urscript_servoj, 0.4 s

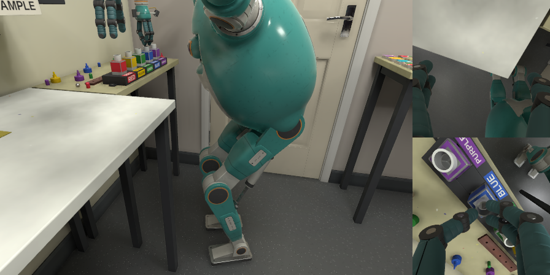R joints 133 111 -94 130 -73 89 98, 370 -351 921, -1 -1 -100, -61 79 0, 9, tips 0 -13 145, 12 14 147, -12 13 146. L joints 140 94 -79 129 -57 98 -22, 357 240 1015, 0 0 -100, 0 -100 0, 126, tips 0 75 145, 12 -74 147, -12 -74 147. Torso joints 364. Base. Camera 210 879 1056, -9 -88 -46, -100 10 1
servoj([2.3136, 1.9451, -1.6410, 2.2756, -1.2717, 1.5558, 1.7126]) # right
rq_move(236) # right
set_thumb([0.000, -0.013, 0.145]) # right
set_index([0.012, 0.014, 0.147]) # right
set_middle([-0.012, 0.013, 0.146]) # right
servoj([2.4506, 1.6407, -1.3803, 2.2543, -0.9965, 1.7052, -0.3873]) # left
rq_move(0) # left
set_thumb([0.000, 0.075, 0.145]) # left
set_index([0.012, -0.074, 0.147]) # left
set_middle([-0.012, -0.074, 0.147]) # left
set_torso([0.364])
set_base([0.000, 0.000, 0.0000])

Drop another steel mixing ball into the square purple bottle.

servoj([2.3045, 1.9626, -1.6310, 2.2256, -1.2780, 1.5728, 1.7147]) # right
rq_move(199) # right
set_thumb([0.000, -0.023, 0.146]) # right
set_index([0.012, 0.022, 0.147]) # right
set_middle([-0.012, 0.022, 0.146]) # right
servoj([2.4508, 1.6396, -1.3802, 2.2541, -0.9964, 1.7052, -0.3863]) # left
set_base([0.000, 0.000, 0.0001])
